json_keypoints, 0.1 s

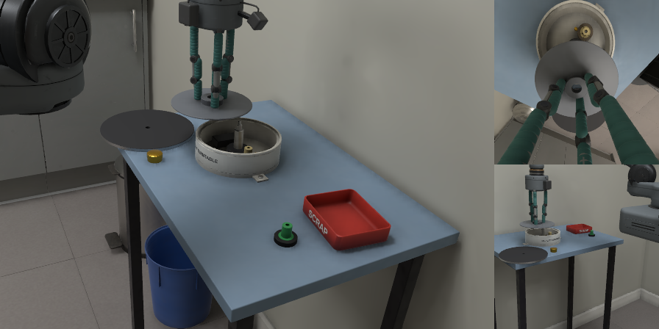R 563 252 119, 0 0 -100, -26 -97 0, 43. Camera 161 -579 477, 45 75 -48, 88 -48 7
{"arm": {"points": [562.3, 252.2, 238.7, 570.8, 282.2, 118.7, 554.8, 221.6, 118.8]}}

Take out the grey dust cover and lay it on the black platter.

{"arm": {"points": [531.5, 294.2, 237.7, 538.3, 319.9, 117.8, 524.8, 268.7, 117.7]}}
